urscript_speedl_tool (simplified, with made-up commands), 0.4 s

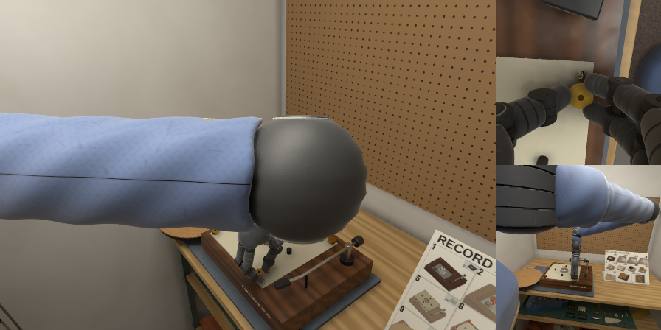R 1 670 666, 0 100 0, -83 0 -56, 11, tips 0 -18 176, 15 15 178, -15 16 178. Base. Camera 796, -2 47 88, 100 5 0

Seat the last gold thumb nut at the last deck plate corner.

speedl(in_tool([0.021, -0.001, 0.000, 0.00, 0.00, 0.00]), a=5)
rq_move(255)
set_thumb([0.000, 0.000, 0.000])
set_index([0.000, 0.000, 0.000])
set_middle([0.000, 0.000, 0.000])
set_base([0.000, 0.000, 0.000])
